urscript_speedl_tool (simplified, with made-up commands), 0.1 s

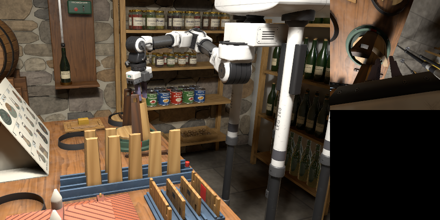R -94 316 1252, 10 99 11, 63 -14 76, 24. Base. Camera 502, 0 29 96, 100 -2 0

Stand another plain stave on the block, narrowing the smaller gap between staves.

speedl(in_tool([-0.052, -0.069, -0.192, 0.06, 0.00, -0.45]), a=5)
rq_move(180)
set_base([0.000, 0.000, 0.00])
